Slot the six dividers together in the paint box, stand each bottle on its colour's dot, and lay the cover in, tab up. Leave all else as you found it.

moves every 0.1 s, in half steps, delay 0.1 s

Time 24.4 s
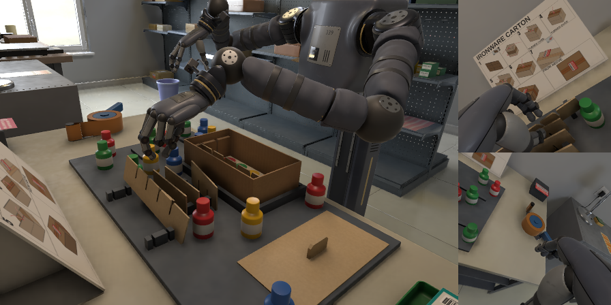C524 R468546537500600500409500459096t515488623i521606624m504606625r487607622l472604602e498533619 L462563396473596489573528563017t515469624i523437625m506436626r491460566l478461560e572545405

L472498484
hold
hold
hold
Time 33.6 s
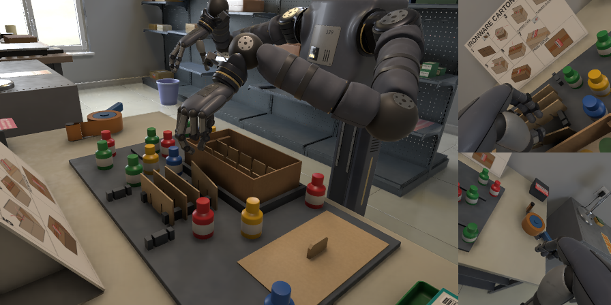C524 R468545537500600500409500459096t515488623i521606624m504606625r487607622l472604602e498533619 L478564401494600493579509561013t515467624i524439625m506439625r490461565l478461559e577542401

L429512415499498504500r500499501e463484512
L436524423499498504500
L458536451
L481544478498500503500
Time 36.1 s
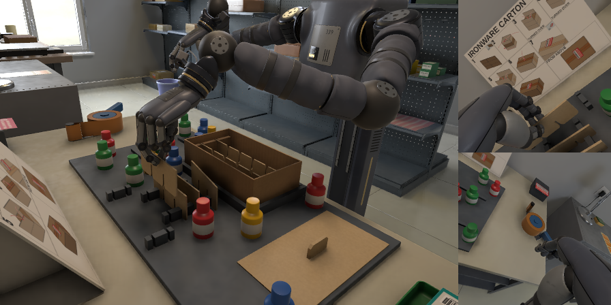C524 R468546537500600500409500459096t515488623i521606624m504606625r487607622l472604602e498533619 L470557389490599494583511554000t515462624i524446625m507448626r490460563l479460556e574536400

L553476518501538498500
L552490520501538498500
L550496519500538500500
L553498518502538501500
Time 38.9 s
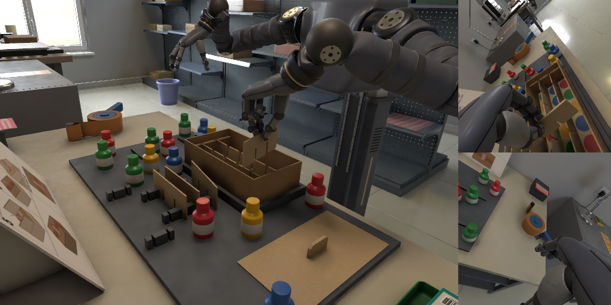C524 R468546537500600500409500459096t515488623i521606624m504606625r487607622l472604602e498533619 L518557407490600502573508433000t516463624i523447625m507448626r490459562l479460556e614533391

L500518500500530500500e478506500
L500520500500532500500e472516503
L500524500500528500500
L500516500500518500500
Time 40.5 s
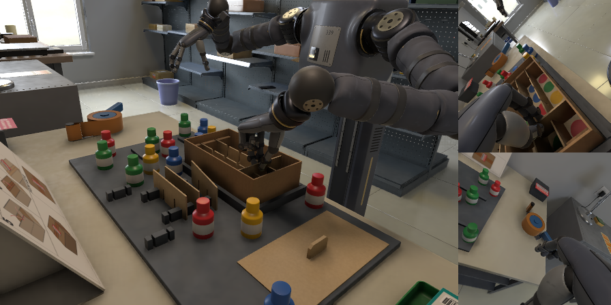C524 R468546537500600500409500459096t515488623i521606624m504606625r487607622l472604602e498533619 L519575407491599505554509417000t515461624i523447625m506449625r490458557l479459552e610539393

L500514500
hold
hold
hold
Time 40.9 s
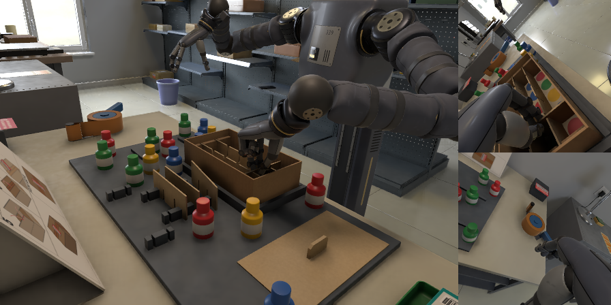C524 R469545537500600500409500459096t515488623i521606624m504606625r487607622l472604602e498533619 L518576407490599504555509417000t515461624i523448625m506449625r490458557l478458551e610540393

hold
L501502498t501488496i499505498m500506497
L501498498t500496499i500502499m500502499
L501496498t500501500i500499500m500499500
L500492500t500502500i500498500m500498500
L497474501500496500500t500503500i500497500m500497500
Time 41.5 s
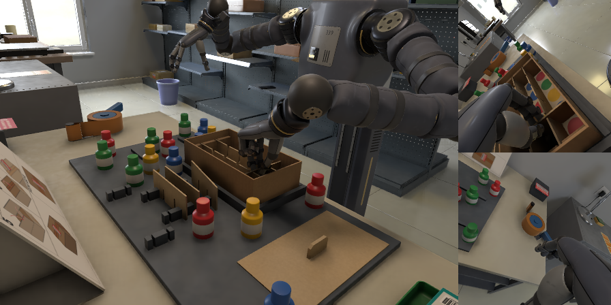C524 R468546537500600500409500459096t515488623i521606624m504606625r487607622l472604602e498533619 L519576407491600504555509417001t515463624i524446625m506447626r490458557l478458551e610539393

L491458499500492500500t500504500i500496500m500496500
L480452494500480500500t500504500i500494500m500493500r500501502l501502502
L469456489502468501500r500502506l500501503
L463468487502462501500m500496500r500500505l500502506
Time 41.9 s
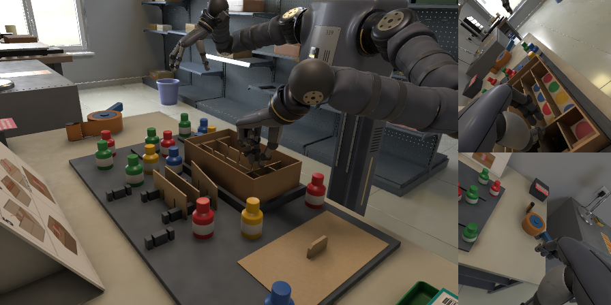C524 R468545537500600500409500459096t515488623i521606624m504606625r487607622l472604602e498533619 L516567406491600504563509423011t515467624i523441625m506441625r490458558l479459552e609537392

L463484487502460501500r500501503
L463494490502460501500r500500502l500500503
L463498490502462501500r499500502l500500502
L462498489500462500500r499500502
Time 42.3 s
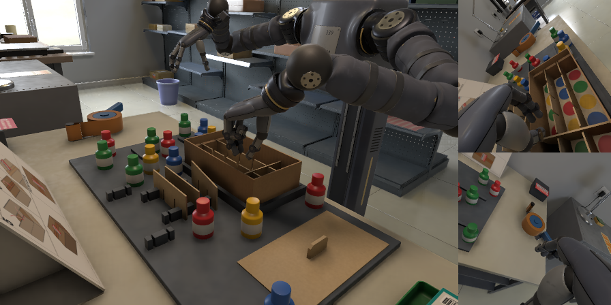C524 R468545537500600500409500459096t515488623i521606624m504606625r487607622l472604602e498533619 L507564403489599502584510447013t515467624i523439625m506439625r490459563l478460558e607537392

L463500487500460500500r500500502
L463500487501460503500r500500502l501500501e487498501
L462500489501462503500e483498501
L462498489502462501500r500501501
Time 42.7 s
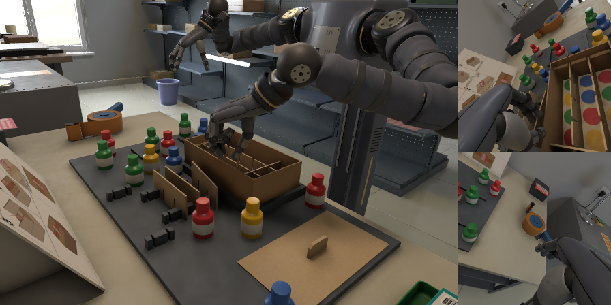C524 R468545537500600500409500459096t515488623i521606624m504606625r487607622l472604602e498533619 L498564401489599499596511473013t515467624i523439625m506439625r490459566l479461559e603537393

L463500487502460501500
L463500487502460501500
L463500487502460501500
L463500487500460500500
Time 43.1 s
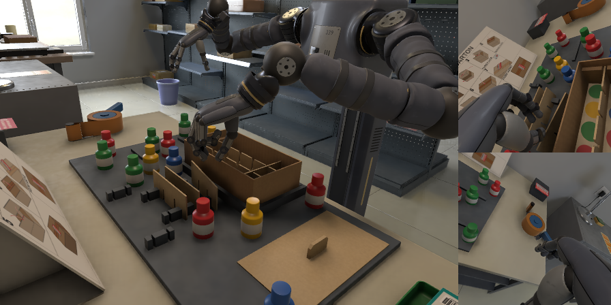C524 R468545537500600500409500459096t515488623i521606624m504606625r487607622l472604602e498533619 L491564398489599498599511499013t515467624i523439625m506439625r490460566l479461560e597539394

L462500489500462500500
L462500489502462501500
L462500489502460501500
L462500489500460500500
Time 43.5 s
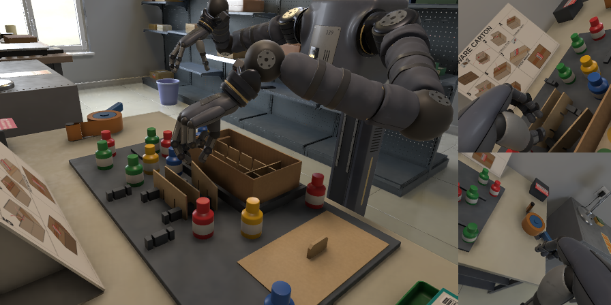C524 R468545537500600500409500459096t515488623i521606624m504606625r487607622l472604602e498533619 L482564395490599496594511531013t515467624i523439625m506439625r490460566l479461560e587541397

L462504489500462500500
L463512487502462501500
L466524489502462501500
L474534492500472500500
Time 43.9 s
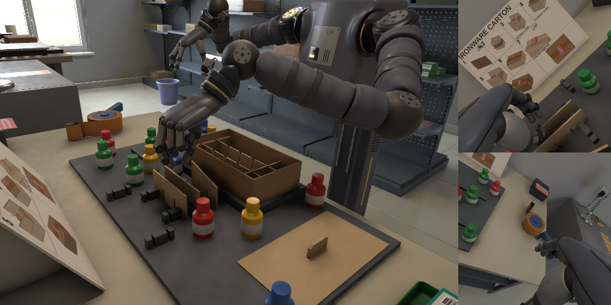C524 R468545537500600500409500459096t515488623i521606624m504606625r487607622l472604602e498533619 L475566393491599494584511553013t515467624i523439625m506439625r490460566l479461560e577543402

L484538494500484500500
L495526497
L500510500
hold
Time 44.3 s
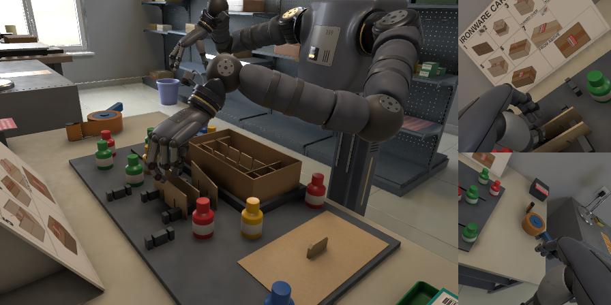C524 R468545537500600500409500459096t515488623i521606624m504606625r487607622l472604602e498533619 L472572392491599494578511562013t515467624i523439625m506439625r490460566l479461560e574545404

hold
L500510500t500496500i500503500m500504500
L500520500t500495500i500504500m500505500
L502524501t500495500i500504500m500505500
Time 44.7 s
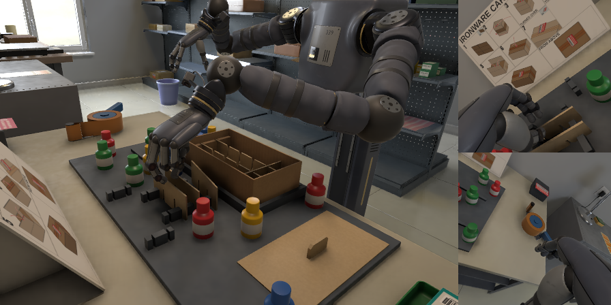C524 R468546537500600500409500459096t515488623i521606624m504606625r487607622l472604602e498533619 L472574392492599494578511562008t515464624i524441625m506442626r490460566l479461560e575546404

L502518501t500496500i500504500m500505500
L500510500t500496500i500504500m500505500
Lt500496500i500505500m500505500
Lt500501500i500505500m500500499
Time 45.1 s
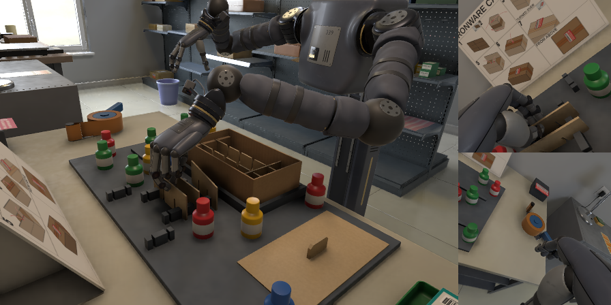C524 R468545537500600500409500459096t515488623i521606624m504606625r487607622l472604602e498533619 L472576392491599494578511562000t515461625i524445625m506446626r490460566l479461560e575547404

Lt500496498i500500499m500502498r500500499l500500499
Lr500499498l500500498
L500500500r500500497l500500498
L500482500r500499498l500500498
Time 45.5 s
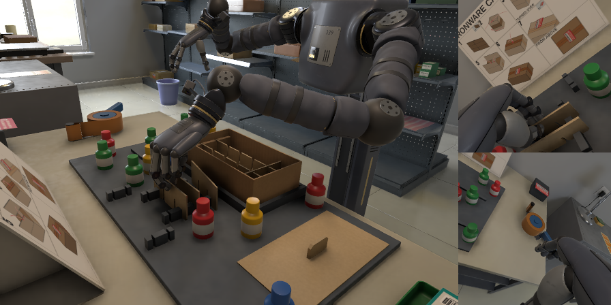C524 R468546537500600500409500459096t515488623i521606624m504606625r487607622l472604602e498533619 L472577392492599494578511562000t515461624i524445625m506446625r490460564l479460558e575547404

L502460501
L504428501500504500500
L509408504498508499500e497460483
L522412514500520500500e514460476
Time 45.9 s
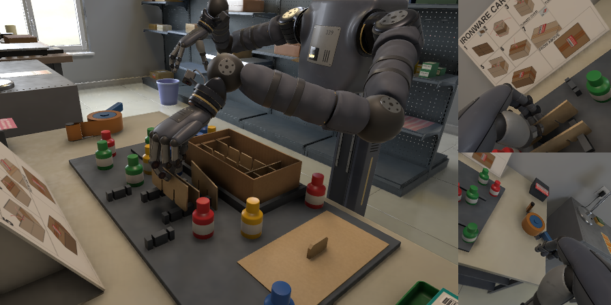C524 R468546537500600500409500459096t515488623i521606624m504606625r487607622l472604602e498533619 L473566392491599494579511560000t515461624i524445625m506446625r490459563l478460557e574542402

L533434522500530500500
L539458521500536500500
L539474521500538500500
L539486521500538500500
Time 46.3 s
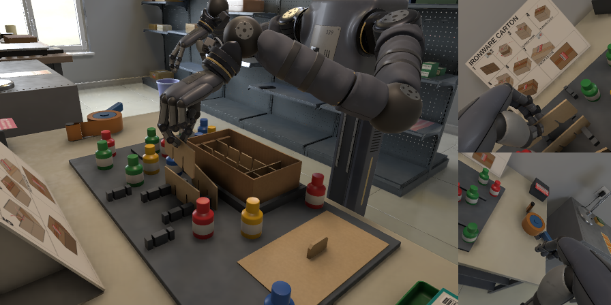C524 R468546537500600500409500459096t515488623i521606624m504606625r487607622l472604602e498533619 L480553396490599495590511542000t515461624i524445625m506446625r490459563l478460557e582538397

L538492523500538500500
L538496523502538501500
L539500524503536499500
L538500523501536498500
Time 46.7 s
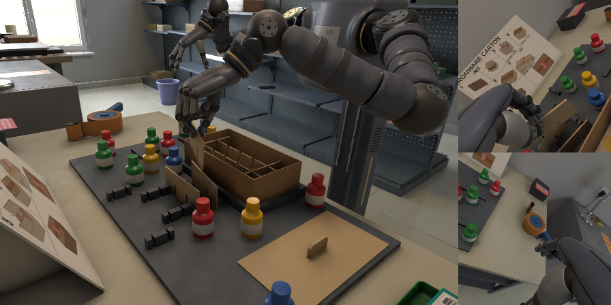C524 R468546537500600500409500459096t515488623i521606624m504606625r487607622l472604602e498533619 L488552401489599498598512515000t515461624i524445625m506446625r490459563l478460557e591537394

L538500523500538500500
L538500523500538500500
L539500521501536498500
L538500523500536500500t501497500i499502500m500502500r500500499
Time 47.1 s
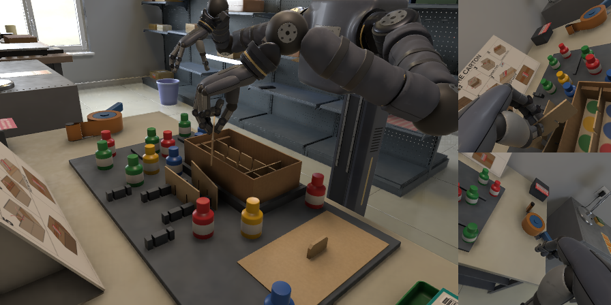C524 R468545537500600500409500459096t515488623i521606624m504606625r487607622l472604602e498533619 L497552407489599501598511485000t515461624i524445625m506446625r490459563l478460557e599536393

L538500523500538500500
L538500523501538498500
L538500523501538498500
L538502523500536500500
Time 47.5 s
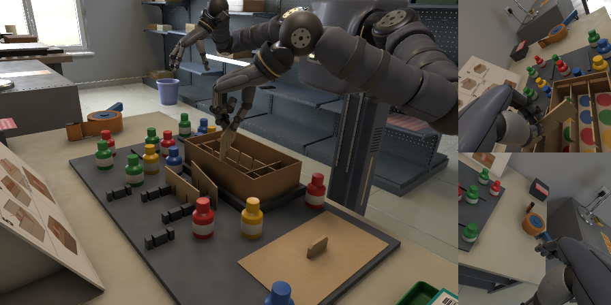C524 R468545537500600500409500459096t515488623i521606624m504606625r487607622l472604602e498533619 L505552412490599504590511458000t516461625i523445625m507447626r490459562l478460557e604535392

L536502522500534500500
L528508516501528498500
L518516509501518498500
L507512504
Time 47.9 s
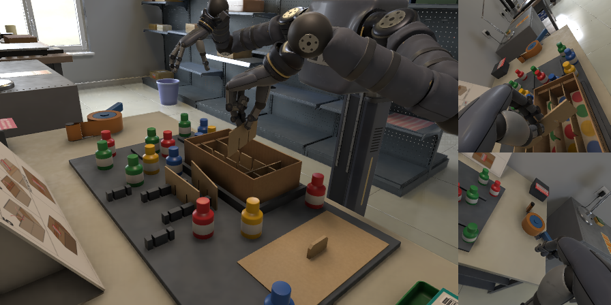C524 R468545537500600500409500459096t515488623i521606624m504606625r487607622l472604602e498533619 L511554416491599506580511441000t516461625i523445625m507447626r490459562l478460557e607536392

L503504502500502500500
hold
hold
L500500500495510497500
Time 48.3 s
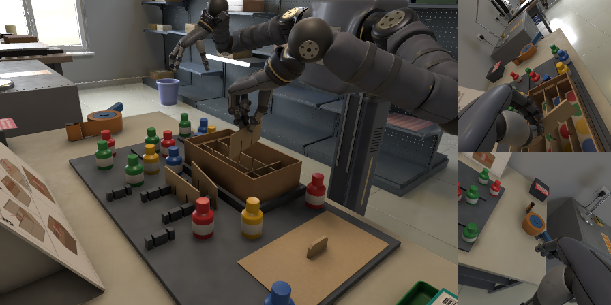C524 R468545537500600500409500459096t515488623i521606624m504606625r487607622l472604602e498533619 L512554416491599506579511440000t516461625i523445625m507447626r490459562l478460557e607536392

L499502502489518495500
L499514502491514496500
L500526500497508498500
L500526500500516500500
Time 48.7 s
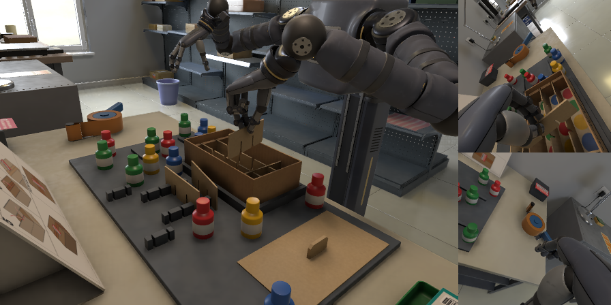C524 R468546537500600500409500459096t515488623i521606624m504606625r487607622l472604602e498533619 L511556416494600502574506433000t516461625i523445625m507447626r490459562l478460557e604537392

L500520500500530500500
L500520500500534500500
L499524502500528500500
L500516500500516500500
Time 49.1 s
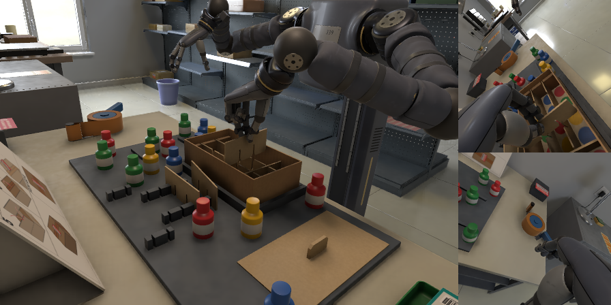C524 R468546537500600500409500459096t515488623i521606624m504606625r487607622l472604602e498533619 L511562416494600503557506418000t516461625i523445625m507447626r490459562l478460557e600539394

L500506500500506500500
hold
hold
L501510498t500495498m499502498
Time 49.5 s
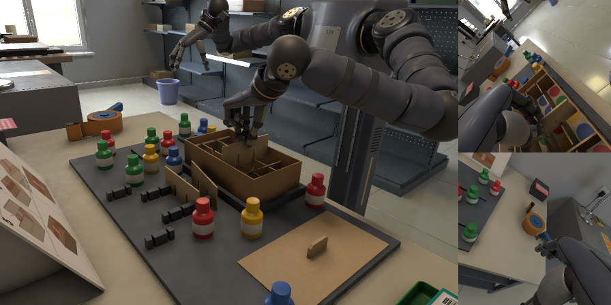C524 R468545537500600500409500459096t515488623i521606624m504606625r487607622l472604602e498533619 L511563416494600503555506417000t516461625i523445625m507447626r490459562l478460557e599540394

L501520498t500490496i499505498m499505497r500500499l500500499
L501534498t501484494i499508497m499507496r500499497l501499498
L500542500t501484494m500508497r500500497l501499498
L500548500r500500497l501499498
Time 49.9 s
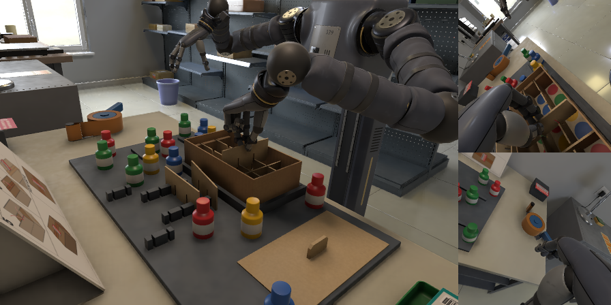C524 R468545537500600500409500459096t515488623i521606624m504606625r487607622l472604602e498533619 L512569416494600503555506417000t515459624i524446625m506447625r490459560l479460555e600542395

L500546500m499508496r500499497l500500498e508508503
L500538500i498507497l500500498
L500524500l500499498
L500512500r499499498
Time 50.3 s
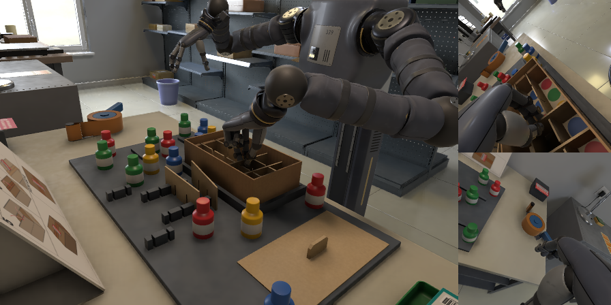C524 R468545537500600500409500459096t515488623i521606624m504606625r487607622l472604602e498533619 L511576416494600503555506417000t515460624i524446625m505447625r490458557l479459552e602543395

hold
hold
L500502500t501488495i499505498m500505497
L500496500t500496498i500502499m500502499
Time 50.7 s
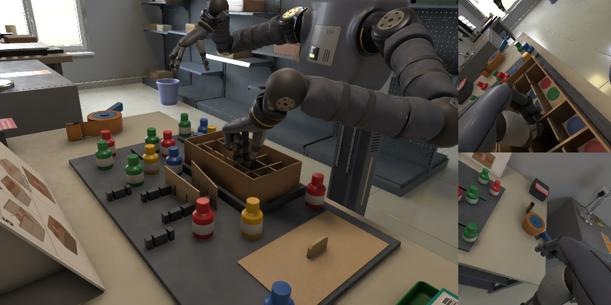C524 R469545537500600500409500459096t515488623i521606624m504606625r487607622l472604602e498533619 L511576416494600503555506417000t515460624i524446625m505447625r490457556l478458551e602543395

L500494500t500501500i500499500m500499500
L500490500t500502500i500498500m500498500
L498476499500496500500t500503500i500497500m500497500
L495460497500490500500t500504500i500496500m500496500
